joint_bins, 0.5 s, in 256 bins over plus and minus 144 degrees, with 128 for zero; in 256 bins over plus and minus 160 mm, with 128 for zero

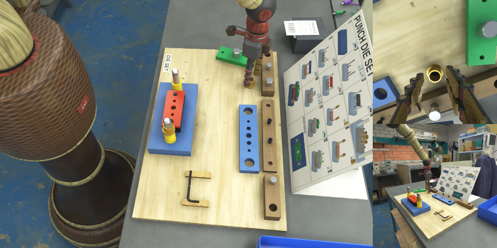R joints -24 47 37 56 0 40 34, 670 286 922, 1 0 -100, 17 99 0, 44. Torso joints 424. Base. Camera 713 -472 1774, -19 51 -84, 96 28 -5

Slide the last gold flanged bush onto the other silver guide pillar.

128 129 128 127 128 128 128 31 128 128 128 128
